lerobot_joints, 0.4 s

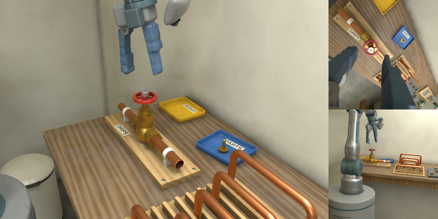R joints 3 0 104 -11 68 146, 477 -69 216, 13 -19 -97, 55 -80 23, 62. Torso joints 38. Camera 164 -662 458, 44 77 -46, 87 -49 0
{"j1.pos": 3.1, "j2.pos": 0.0, "j3.pos": 103.8, "j4.pos": -11.3, "j5.pos": 68.2, "j6.pos": 145.7, "grip.pos": 69, "t1.pos": 38.1}

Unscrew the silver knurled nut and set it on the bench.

{"j1.pos": 2.6, "j2.pos": -0.1, "j3.pos": 105.5, "j4.pos": -11.4, "j5.pos": 66.8, "j6.pos": 146.6, "grip.pos": 31, "t1.pos": 38.1}
